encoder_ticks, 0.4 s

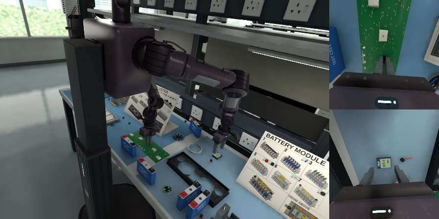R joints 76 39 -123 68 -47 4 35, 503 -319 55, 0 0 -100, -100 3 0, 60. L joints 62 4 -128 93 -51 -30 90, 230 3 14, 0 -1 -100, 100 4 0, 7. Torso joints 854. Base. Camera -350 -718 764, 61 63 -48, 75 -65 9
2909,2491,649,2817,1517,2094,2450,60,2754,2096,592,3112,1471,1705,3073,7,854,0,0,2048

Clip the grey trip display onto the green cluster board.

2910,2494,649,2821,1517,2093,2450,60,2774,2103,617,3157,1420,1695,3113,0,855,0,0,2048
